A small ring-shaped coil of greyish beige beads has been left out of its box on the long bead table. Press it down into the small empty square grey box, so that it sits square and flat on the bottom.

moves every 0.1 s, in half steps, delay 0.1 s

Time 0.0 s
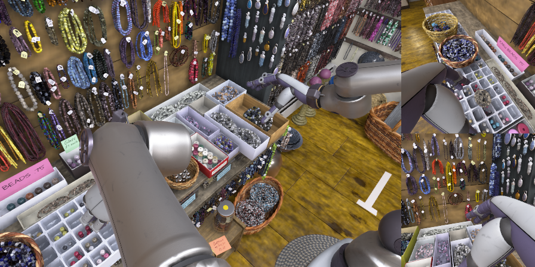C546 R547627406431572507480472594105t516488636i528615637m505616638r482616634 L460626325496584555575466557106t517512636i528385637m506384638r482384634

hold
Rm500498500
Rm500480500r501490502
Rm500458495r504459498
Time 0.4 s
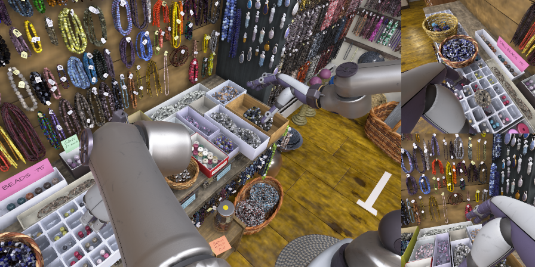C546 R547627406431572507480472594105t516488636i528615637m506611638r483614634 L460626325496584555575466557106t517512636i528385637m506384638r482384634

Rm500436476r506431479
Rm500440461r505431459
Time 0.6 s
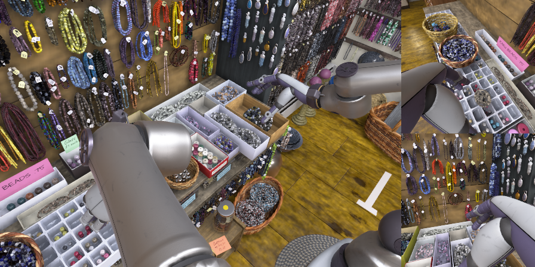C546 R547627406431572507480472594090t516488636i528615637m505574633r486576632 L460626325496584555575466557106t517512636i528385637m505384638r482384634

Rr503457464
Rr501482473
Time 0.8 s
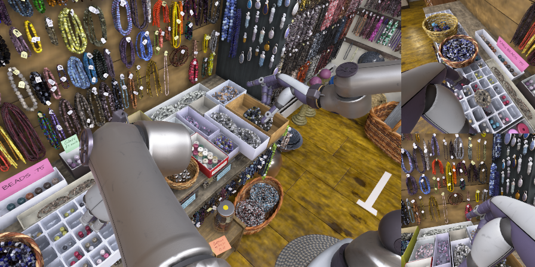C546 R547627406431572507480472594073t516488636i528615637m506540605r489537602 L460626325496584555575466557106t517512636i528385637m505384638r482384634

Rr500494486
Ri500499500r500497492
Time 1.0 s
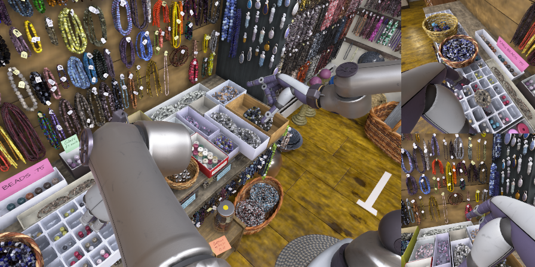C546 R547627406431572507480472594071t517488636i528615637m505536599r489532592 L460626325496584555575466557106t517512636i528385637m505384638r482384634

R491502495500496500500t500506501i499494501m500500499 L495498497
R480504486501492498500t500511501i499488501 L485496494
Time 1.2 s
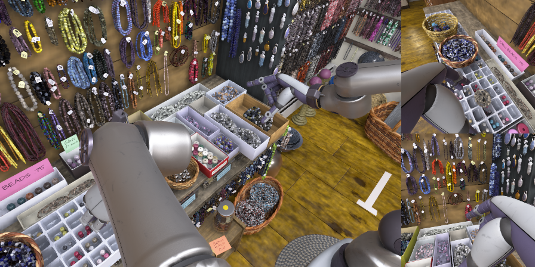C546 R547627406431572506479472594069t517489636i528613638m506536599r489531589 L460626325496584555575466557106t517512636i528385637m506384638r482384634

R460506473499484497500t500508501i499488501 L469490486
R436510459500476496500t500505500i500495500 L452486479
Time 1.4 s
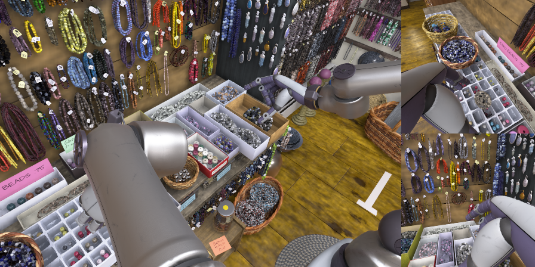C546 R543628403432573503474472593057t517497637i527604639m506536598r489531589 L457625324496584555575466557106t517512636i528385637m505384638r482384634

R421514450501468494500t500504500i500497500 L440482472
R414514446501466494500t500511501i499491501m500499498r500499498 L435480472
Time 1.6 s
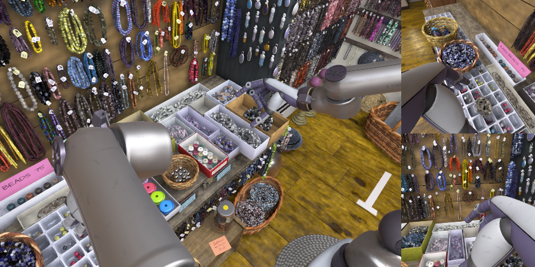C546 R534630397434575495463473589054t517498637i527602639m506536598r489531589 L450623321496584555574466557106t517512636i528385637m505384638r482384634

R415512444501466494500t500502500i500499500m500500501r500500499 L437480473
R409514441501466494500t500510500i499491500m500500499r500500499 L435482472
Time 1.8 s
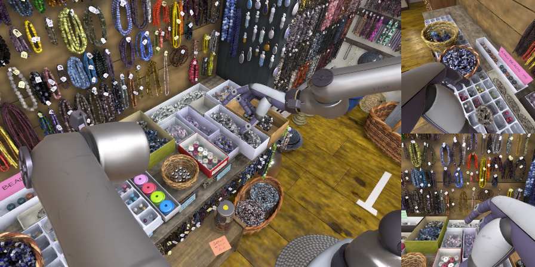C546 R524632391437576487451474583046t517504637i527597639m505536598r489530587 L443620318496584555574466557106t517512636i528385637m505384638r482384634

R413512443501468494500t501521499i499480498m500498495r500499496 L445484475
R409512441502468492500t500504500i500497500m500500499r500499500 L454486480
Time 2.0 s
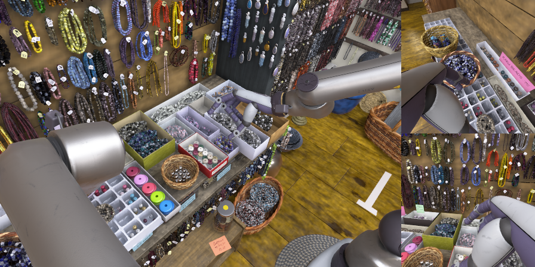C546 R515634385441578480440475576036t517511637i526591639m505536597r489530587 L437619315497584555574466557106t517512636i528385637m506384638r482384634

R413512443504470493500t500491499i501510499m500501502r500500502 L469488486
R411514442504470493500r500501503 L478494490
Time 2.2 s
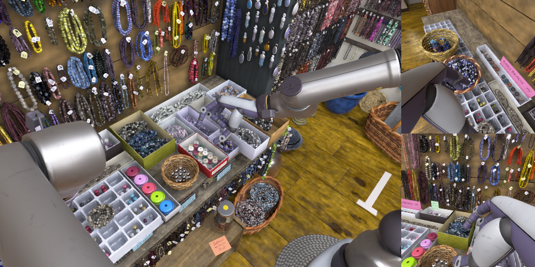C546 R505636378446580474431475568036t517511637i526592639m506536596r489530587 L433617314497584555574466557106t517512636i528385637m505384638r482384634

R411512442505470491500 L489496496
R409512441507470492500
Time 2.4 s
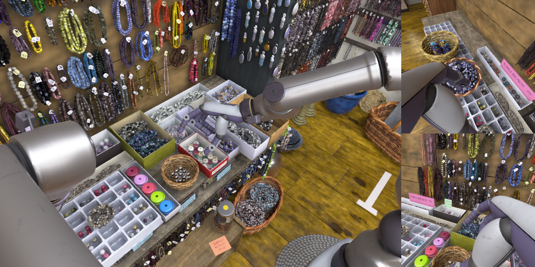C546 R496638372452582470423477559049t517503636i527600638m506537598r489531588 L432617313496584555575466557106t517512636i528385637m505384638r482384634

R409516438509472492500t500498500
R410516439509474492500
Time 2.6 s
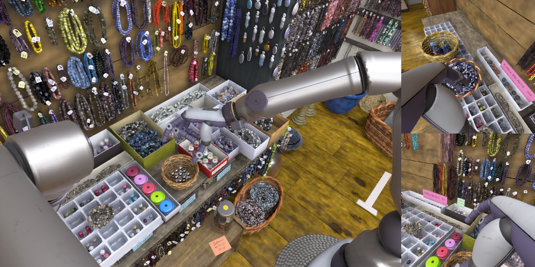C546 R486640365459585468416478549050t517502636i527601638m506537599r489531588 L431617313496584555574466557106t517512636i528385637m505384638r482384634

R410518439511474493500
R410520439514476492500
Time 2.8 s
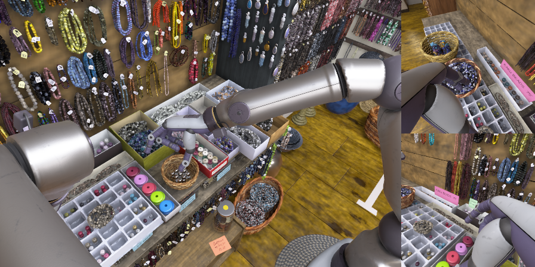C546 R477642359465588467411479540051t517501636i527601638m505537599r489531588 L431617313496584555574466557106t517512636i528385637m506384638r482384634

R409522438517476491500
R412522440519478490500
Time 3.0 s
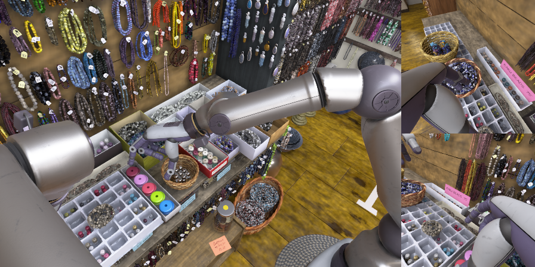C546 R467645352472591470406481530051t517501636i527601638m506537599r489531588 L431617313496584555574466557106t517512636i528385637m506384638r482384634

R413526438522480490500
R416528438525482489500
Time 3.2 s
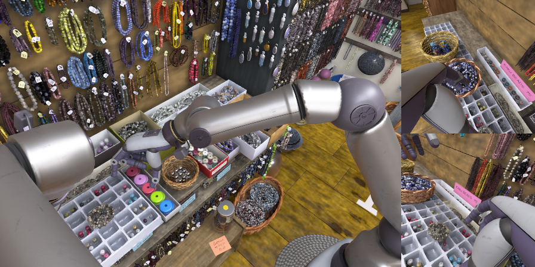C546 R458648346479595476404484521051t517501636i527601638m506537599r489531588 L431617313496584555574466557106t517512636i528385637m505384638r482384634

R424528444528486488500
R431530451532490488500
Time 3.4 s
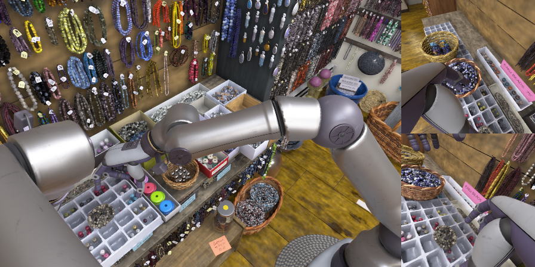C546 R450651340485598484402487513051t517501636i527601638m505537599r489531588 L431617313496584555574466557106t517512636i528385637m506384638r482384634

R448526463530494492500
R462520474525496493500
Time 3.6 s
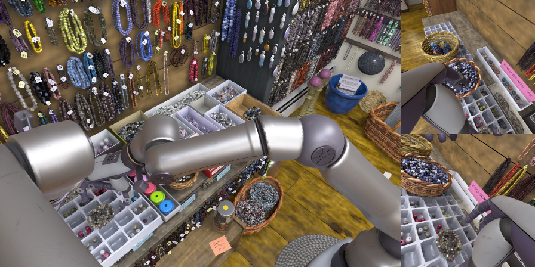C546 R444654336489599495401490509051t517501636i527601638m506537599r489531588 L431617313496584555574466557106t517512636i528385637m505384638r482384634

R476514482517498494500
R487510490511500497500
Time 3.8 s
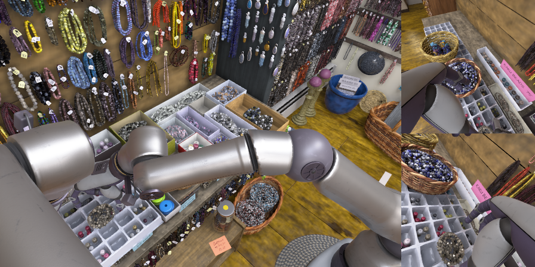C546 R441656334492600502401492508051t517501636i527601638m505537599r489531588 L431617313496584555574466557106t517512636i528385637m505384638r482384634

R495504497507502500500
R498502499
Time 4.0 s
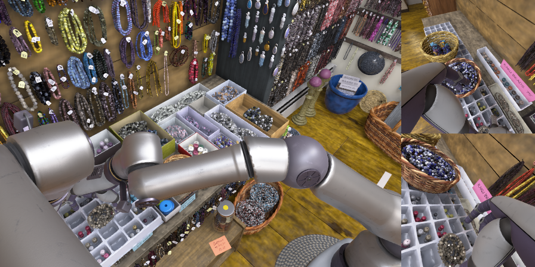C546 R440656334493600505401492508051t517501636i527601638m506537599r489531588 L431617313496584555574466557106t517512636i528385637m505384638r482384634

R498500499500500500500
R500500500
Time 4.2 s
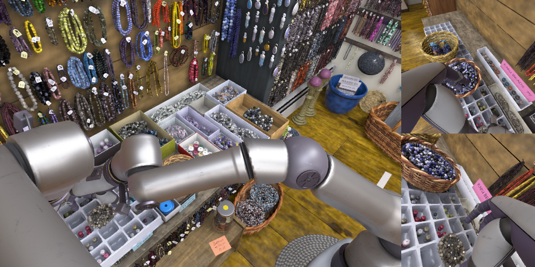C546 R440657334493600505401492508051t517501636i527601638m506537599r489531588 L431617313496584555574466557106t517512636i528385637m505384638r482384634

Rt500503500i500498500
R501506503501498498500t500507500i500493500
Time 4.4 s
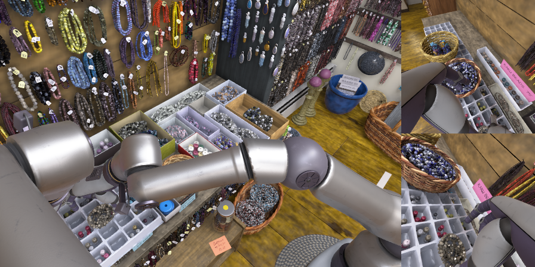C546 R440657334493600505401492508051t517501636i527601638m506537599r489531588 L431617313496584555574466557106t517512636i528385637m505384638r482384634

R500516504501498494500
R500526504501498491500t500507500i500493500
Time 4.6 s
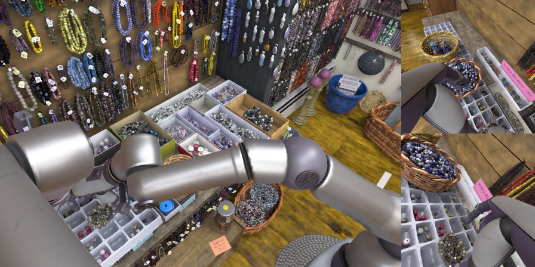C546 R440658334495600506400494507043t517506636i527595638m505537599r489531588 L431617313496584555574466557106t517512636i528385637m505384638r482384634

R499532502500498493500t500506500i500494500
R499532502500498493500t500505500i500494500
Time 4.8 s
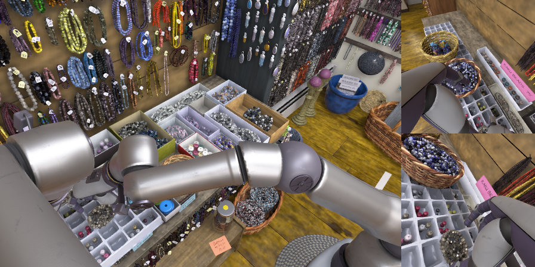C546 R441662335498600505400497506038t517509636i526592638m505537599r489531588 L431617313496584555574466557106t517512636i528385637m506384638r482384634

R499522502500498496500t500505500i500494500
R500510500t500505500i500495500
